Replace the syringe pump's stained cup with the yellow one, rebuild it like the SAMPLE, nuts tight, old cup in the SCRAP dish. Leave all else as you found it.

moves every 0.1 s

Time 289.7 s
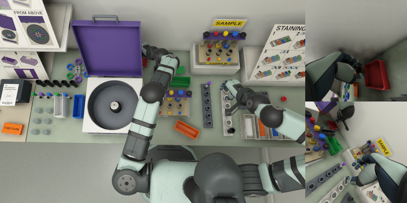C576 R580699309499600500476500597033t513517605i520562606m505562606r492534555e638631244 L487737375464593502548520414017t512477604i520448605m505448605r492464547e503662294

L497509499501499500500
hold
hold
hold
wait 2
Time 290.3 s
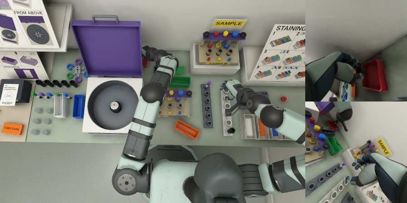C576 R580699309499600500476500597033t513517605i520562606m505562606r492534555e638631244 L486740375464593502548521415017t512477604i520448605m505448605r492464547e503664295

L499499498
hold
Lt502488497
L499499499
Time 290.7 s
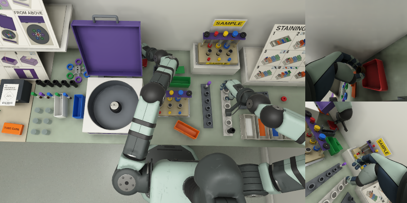C576 R580699309499600500476500597033t513517605i520562606m505562606r492534555e638631244 L486740375464593502548521415017t513477604i520447605m505448605r492464547e503664295

hold
L499500498
L497505496
L494511495
